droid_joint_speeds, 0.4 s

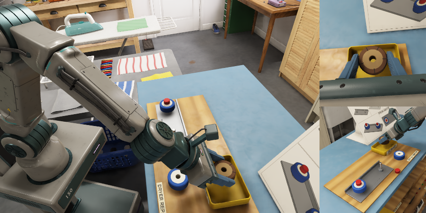R joints -6 22 -16 108 75 28 88, 675 8 952, 66 28 -70, 40 -92 0, 57. Torso joints 410. Camera 642 -294 1419, -27 71 -65, 96 27 -10

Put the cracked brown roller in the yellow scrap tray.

[0.06, 0.06, 0.07, 0.05, 0.21, -0.04, -0.24, 0.58, 0.000]
